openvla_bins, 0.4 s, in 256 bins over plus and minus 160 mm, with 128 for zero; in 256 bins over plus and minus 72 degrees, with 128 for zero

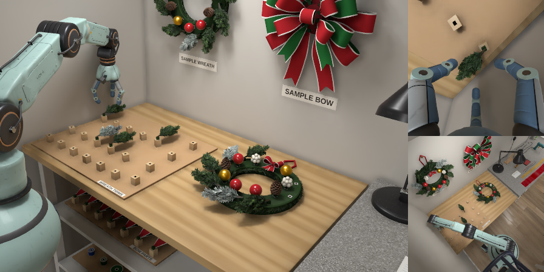R -383 -152 1656, -6 87 49, -85 -30 43, 77, tips 0 -47 147, 40 23 147, -41 23 147. Base. Camera 690, 3 -90 -43

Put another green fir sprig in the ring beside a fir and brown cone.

129 145 137 128 128 128 118 128 133 128 123 126 128 133 125 128 128 128 128
